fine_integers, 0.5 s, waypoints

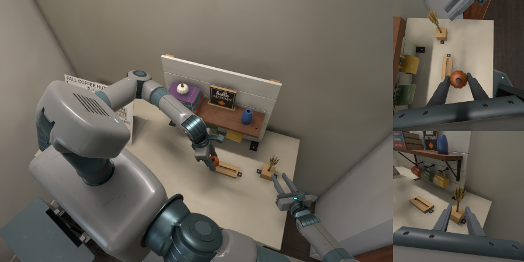R 589 -304 134, 61 68 -40, 73 -68 -4, 40. L 439 -46 211, 15 -26 -95, -87 -49 0, 52. Base. Camera 9 -317 1200, 43 36 -83, 62 -79 -2
58860,-30385,13416,-21238,-8864,-13535,4027,43933,-4559,21132,25600,-14930,3945,5223,0,0,0

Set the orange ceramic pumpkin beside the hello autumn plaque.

59776,-29341,10226,-20936,-9103,-14123,4026,57272,4174,31268,27564,-11644,4298,4251,-9,-19,1
